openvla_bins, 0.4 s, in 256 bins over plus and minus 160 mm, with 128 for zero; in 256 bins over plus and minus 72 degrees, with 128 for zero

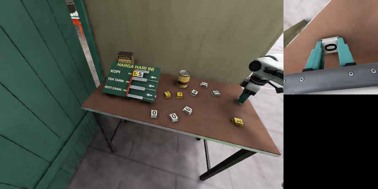R 576 27 640, 0 73 68, -72 47 -50, 31. Base. Head -49 43. Camera 477, 0 -73 -68

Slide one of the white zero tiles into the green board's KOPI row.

127 122 123 128 128 128 57 128 128 128 128 128
